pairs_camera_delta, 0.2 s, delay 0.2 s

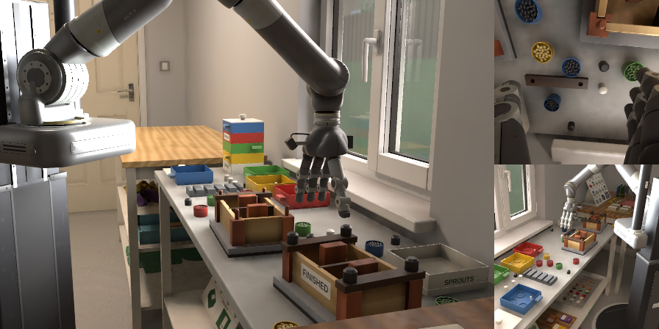R 185 84 1166, 1 99 12, -28 -12 95, 152, tips 0 -93 176, 30 91 178, 0 90 178, -30 90 178. Base. Camera 1176, 0 -98 -18

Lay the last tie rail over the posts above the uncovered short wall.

position x=+48 y=+45 z=-31 rotation rx=+3.3 ry=-0.6 rz=+0.4 thumb thumb_x=+0 thumb_y=+0 thumb_z=+0 index index_x=+0 index_y=+0 index_z=+0 middle middle_x=+0 middle_y=+1 middle_z=+0 ring ring_x=+0 ring_y=+0 ring_z=+0 | base forward=+0 left=+0 turn_left=+0.0
